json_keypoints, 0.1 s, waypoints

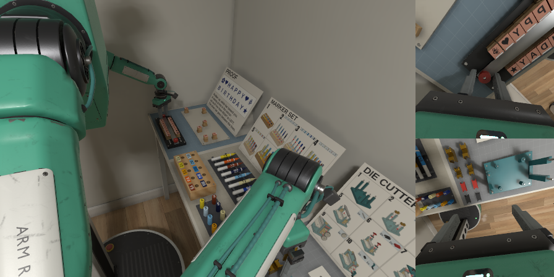R 405 -423 267, 0 0 -100, 0 -100 0, 110. L 353 590 32, -1 -1 -100, -78 -63 1, 35. Base. Camera 187 -626 740, 28 76 -59, 94 -34 1
{"right": {"points": [404.8, -423.2, 387.1, 404.7, -358.1, 267.1, 404.7, -488.1, 267.0]}, "left": {"points": [354.2, 590.5, 151.5, 331.4, 572.3, 31.9, 374.5, 607.0, 31.2]}, "base": [0.0, 0.0, 0.000]}

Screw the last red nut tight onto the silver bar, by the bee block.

{"right": {"points": [405.0, -423.7, 386.8, 405.0, -358.5, 266.9, 405.0, -488.5, 266.7]}, "left": {"points": [353.8, 589.8, 152.0, 353.2, 561.1, 32.2, 353.1, 616.5, 31.8]}}
